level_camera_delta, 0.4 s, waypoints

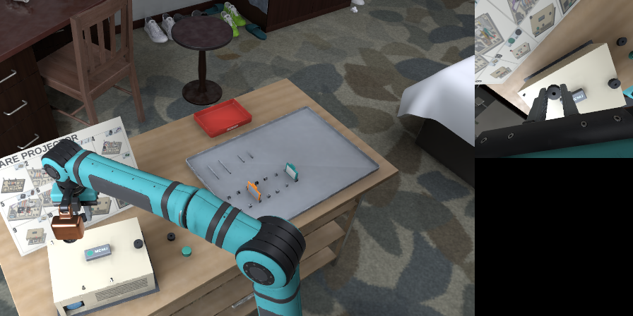R -373 1036 758, 0 100 0, 100 0 8, 24. Camera 1216, 4 72 70, 100 -6 0

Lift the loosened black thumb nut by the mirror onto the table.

R590520538501596500488
